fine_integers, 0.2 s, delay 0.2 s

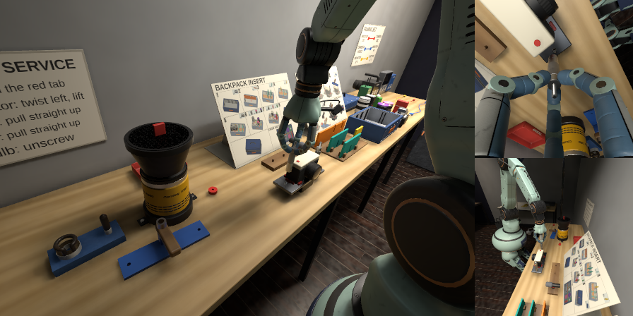R 305 -209 984, 0 0 -100, -37 93 0, 10, tips 0 -13 145, 11 7 146, -11 7 146. Base. Camera 35 284 1278, 59 -60 -53, -68 -73 7
30464,-20945,98390,5923,-30842,48,993,0,-1268,14516,1111,705,14574,-1127,657,14557,0,0,0

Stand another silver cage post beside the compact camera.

30226,-20827,96631,9179,-30044,31,2191,0,1127,12969,-1982,-1212,11876,1962,-1075,11960,-2,4,0
